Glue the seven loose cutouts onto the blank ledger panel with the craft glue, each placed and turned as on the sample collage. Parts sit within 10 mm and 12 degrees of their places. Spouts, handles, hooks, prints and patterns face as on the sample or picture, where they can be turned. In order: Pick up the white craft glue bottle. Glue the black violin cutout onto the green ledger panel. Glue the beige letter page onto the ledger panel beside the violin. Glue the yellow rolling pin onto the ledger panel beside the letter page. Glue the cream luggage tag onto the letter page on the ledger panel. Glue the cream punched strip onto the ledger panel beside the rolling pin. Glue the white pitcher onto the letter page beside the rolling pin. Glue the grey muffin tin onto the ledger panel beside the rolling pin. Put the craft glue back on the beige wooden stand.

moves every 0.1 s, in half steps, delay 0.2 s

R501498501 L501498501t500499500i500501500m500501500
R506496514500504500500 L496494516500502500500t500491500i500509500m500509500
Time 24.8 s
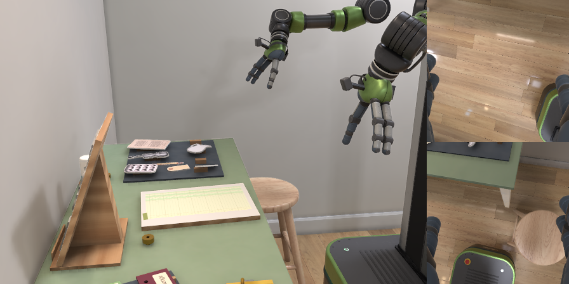C519 R539586649453586478465505593126t500425646i512574647m488574647e644529689 L578586487478594475480521596126t500575645i512426647m488426647e641525557

R515492533500508497500 L487486534500504500500t500488500i500512500m500512500
R528488567501516493500 L474476569501510501500t500489500i500511500m500511500
R539482599501526490500 L460466602503514500500t500489500i500511500m500511500
R549478624502534489500 L450460628504518501500t500489500i500511500m500511500
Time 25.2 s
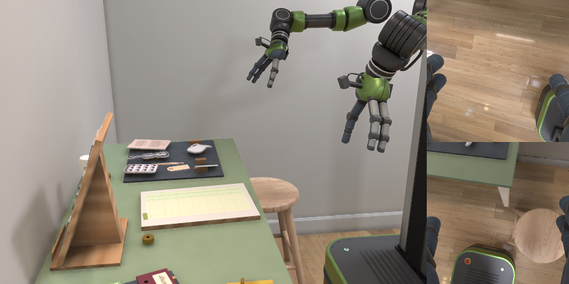C519 R540585653454586480468505595126t500425646i512574647m488574647e646529689 L576585491477594476482520596109t500564646i512437647m488437647e642526559

R555474638504538487500 L443456641504520501500t500499500i500501500m500501500
R558474644504540487500 L442454645504522501500t500489501i500508501m500508501
R558474646504540487500 L441454647506522500500t500497500i500503500m500503500
R558474646504542490500 L439452648504522501500
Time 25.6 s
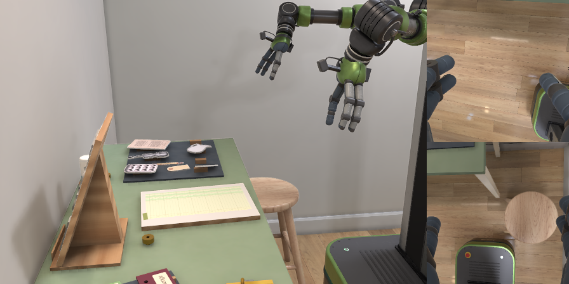C519 R547582671456589488485506599126t500425646i512574647m488574647e654529689 L569579510475595479491519598095t500557646i512444647m488444647e643527566

R558474646505542491500 L439454648506522503500t500500499i500500499m500500499
R556474642505542491500 L441454647506524503500t500485499i500511500m500511500
R556474639507540493500 L441454647506524503500t500500499i500500499m500500499
R549478621505534494500 L441452647506522503500t500490500i500508500m500508500
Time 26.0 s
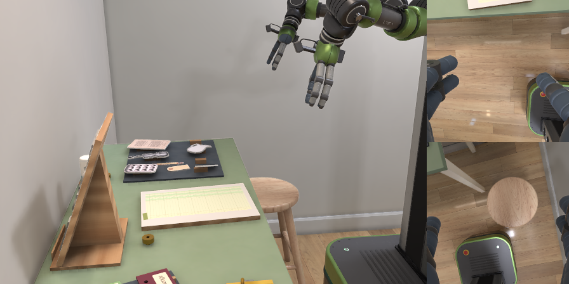C519 R557577698460592501511504599126t500425646i512574647m488574647e662528683 L557571537472595485505517599082t500550646i512450647m488450647e644528572

R540482595507528495500 L439452648504522504500t500507500i500496500m500496500
R526490563 L439452648504522504500i500497500m500497500
R515494533504510498500 L439452648504522504500
L440454644504522504500
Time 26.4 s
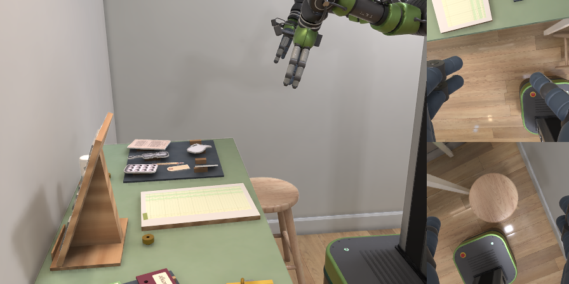C519 R564574715464593509527501596126t500425646i512574647m488574647e661527680 L547563561469595491517515597079t500549646i512452647m488452647e641528574

L443456641504522504500
L451460624504518504500
L461468598503514503500
L476478565503510503500
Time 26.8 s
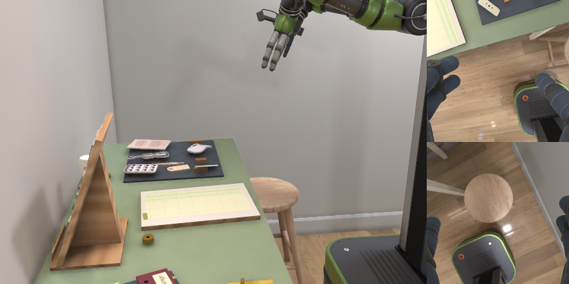C519 R565574717464593511529500596126t500425646i512574647m488574647e661527679 L537556583467594496528514595084t500551646i512450647m488450647e633526577

hold
L498494514
R501498499
hold
